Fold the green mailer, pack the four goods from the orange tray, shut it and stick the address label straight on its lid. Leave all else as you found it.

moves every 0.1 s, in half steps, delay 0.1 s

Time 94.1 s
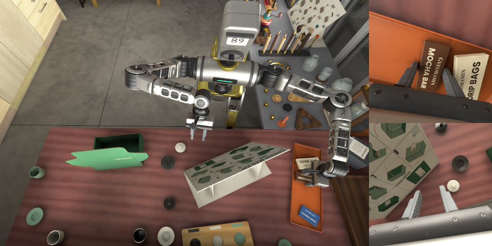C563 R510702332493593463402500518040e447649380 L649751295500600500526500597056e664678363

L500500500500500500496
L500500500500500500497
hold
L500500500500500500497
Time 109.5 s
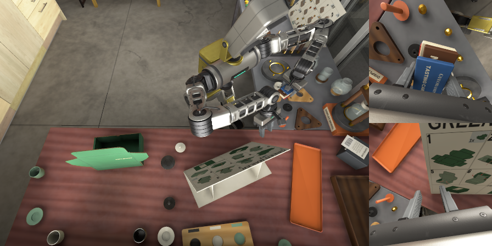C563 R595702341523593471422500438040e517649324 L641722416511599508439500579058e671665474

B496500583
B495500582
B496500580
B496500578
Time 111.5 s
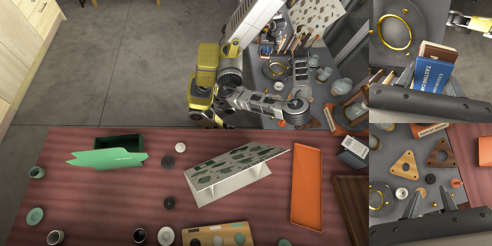C563 R642702400537593495486500401040e597649335 L624721487502599514401500515058e605665550

L499500498 B482500500
B475500500
B468500500
B462500500
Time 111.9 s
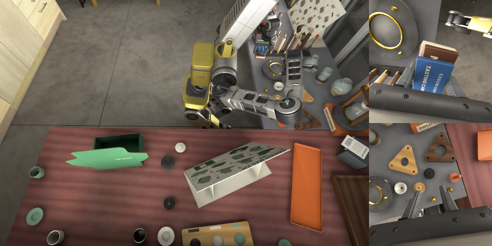C563 R633702402537593495486500401040e590649336 L616722488502599514401500515058e599665551

B455500500
B450500500
B445500500
B440500500
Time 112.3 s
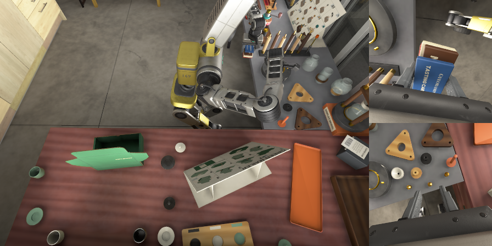C563 R610702405537593495486500401040e565649340 L592722492502599514401500515058e574665554

B436500500
B434500500
B432500500
L500498500 B430500500
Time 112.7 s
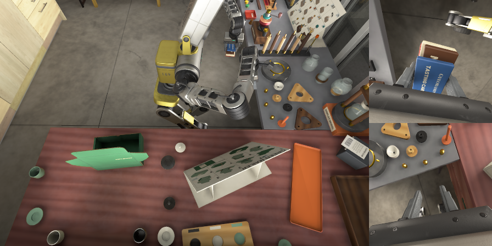C563 R582702409537593495486500401040e537649344 L564722496502599514401500515058e546665558

B428500500
B428500500
B429500500
B431499500
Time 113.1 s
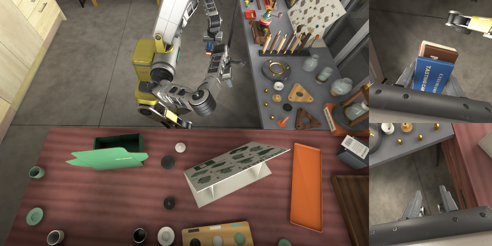C563 R554702413537593495486500401040e513649347 L536721500502599514401500515058e522665562

B434499500
B437500500
B440500500
B445500500
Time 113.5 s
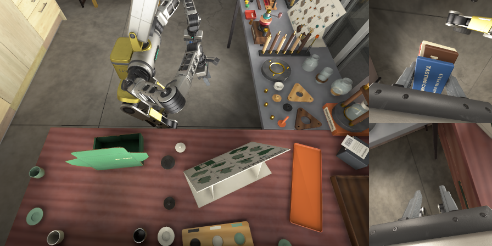C563 R522702417537593495486500401040e478649352 L504721504502599514401500515058e486665567

B450500500
B456500500
B461500501
B468500500
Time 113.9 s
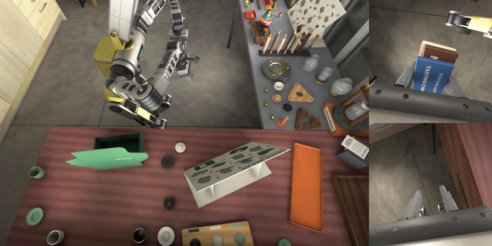C563 R503702420537593495486500401040e458649355 L485721507502599514401500515058e467665570

B475500500
B482500500
B490500500
hold
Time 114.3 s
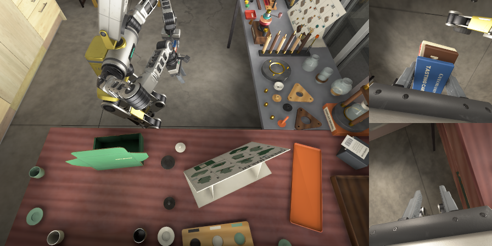C563 R494702422537593495486500401040e450649356 L476721508502599514401500515058e458665571

B500500495
B500500488
B500500480
B500500472
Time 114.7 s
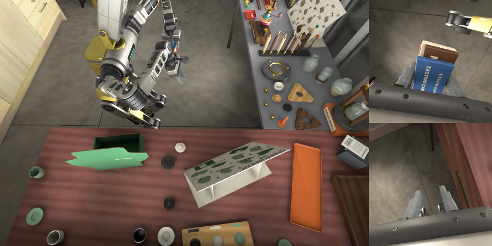C563 R493702418537593494483500401040e446649355 L478721506503599514402500519058e462665569

B500500464
R499500498 B499500458
B499500452
B500500445
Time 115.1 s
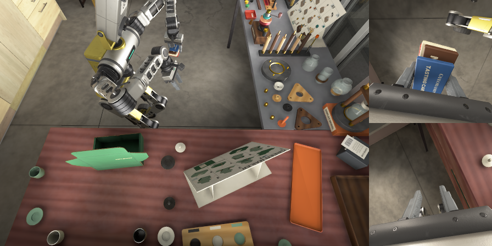C563 R487702406536593489471500404040e433649349 L483721495504599513405500531058e475665560

L502500499 B500500439
B500500434
L499498498 B500500430
R499500498 B500500427
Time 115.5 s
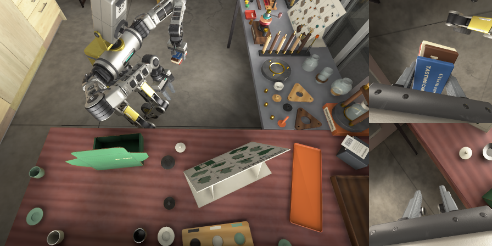C563 R475702390533593482453500412040e410649344 L489722477507599512413500549058e494665542

B500500423
B500500420
B500500419
B500500418
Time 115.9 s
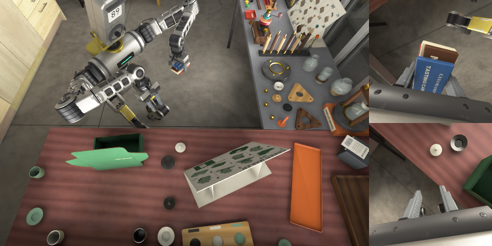C563 R456702373528593475433500426040e382649344 L491721454510599510427500568058e511665516

B500500417
B500500418
B500500419
B500500421
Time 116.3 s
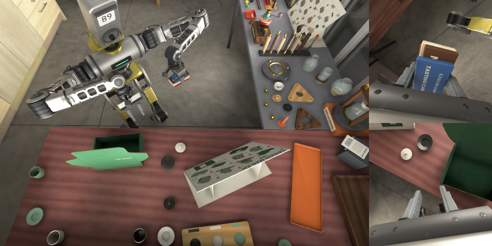C563 R433702361521593469416500445040e354649351 L487721431512599508446500584058e522665486

B500500423
B500500427
B500500431
B500500435
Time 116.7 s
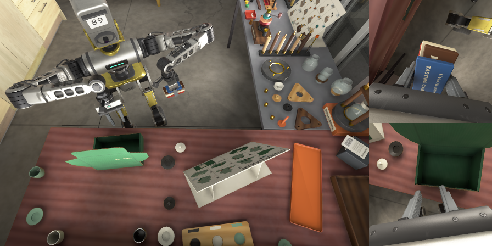C563 R410702355513593465406500465040e331649363 L478721412513599505467500594058e525665457

B500500440
B500500446
B500500452
B500500459
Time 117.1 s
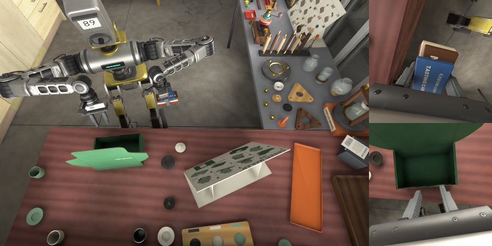C563 R392702354507593463402500481040e316649376 L469721399514599502483500599058e523665435

R503500500 B500500466
B500500473
L501500502 B500500481
B500500489
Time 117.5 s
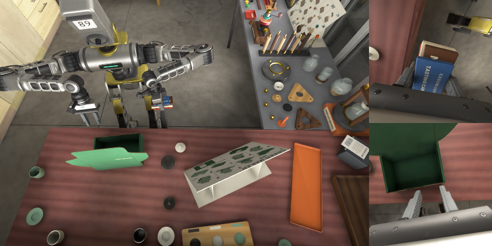C563 R384702355504593463401500489040e311649382 L464721393514599501491500600058e521665426

B500500495
hold
hold
R496500498 L495498494
R474500493501498494500 L469498469
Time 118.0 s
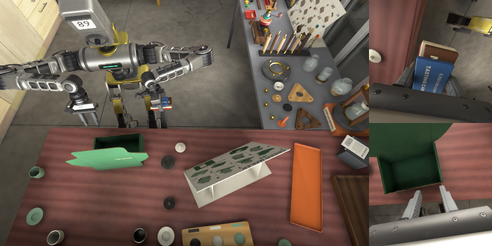C563 R383702355504593463400500491040e309649384 L463722392514599501492500600058e520664423

R449502485501496489500 L441498440
R437502477501494486500 L426498426
R442500473498490488506 L428498425
R452496467494486489500 L429498426e426480426
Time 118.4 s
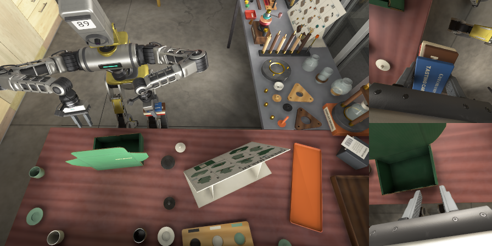C563 R372702351512592463401508487040e294657391 L451721379514599501492500600058e507659405

R463494461491482492509 L428496425e424484433
R476492458489480496500 L428496425e424492438
R489492458489480499505 L428498425498498501500e420498444
R494492458487482500500 L428498425e417502449
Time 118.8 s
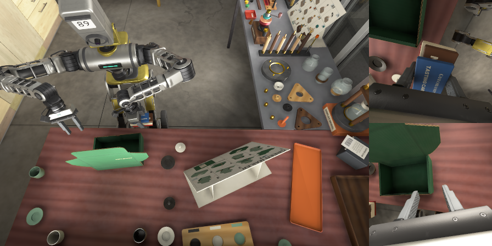C563 R366701344521589460404512475052e288661394 L437721365514599502492500600058e494657394

R495492460487482500506 L428496425e416506455
R497492461486480499500 L429496423e413510460
R497490461486480499506 L431500425e410514465
R495490460487480500500 L432512429e412522471
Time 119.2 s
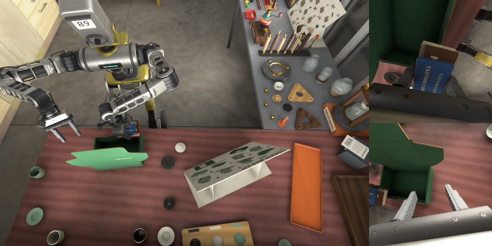C563 R364699334529584455410508458069e287664395 L419721347514599502491500600058e470659382

R495492460489480499506 L437530435e416532476
R495492460489480499500 L456560453e434542479
R495492460487482500505 L477586475e465550485
R498492460487482500500 L491600489e485554489
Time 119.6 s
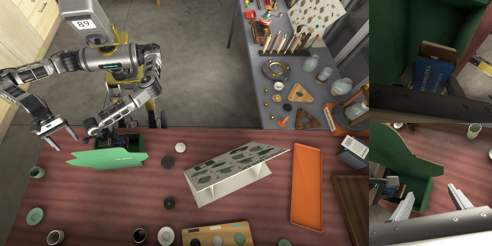C563 R363697325536580452417504444080e287666394 L407730335514599502491500600058e456668378

R498492463487482500500 L499598496e492552491
R498494478492488499500 L502572499e495538494
L500542500e499522498
L500520500e500510500
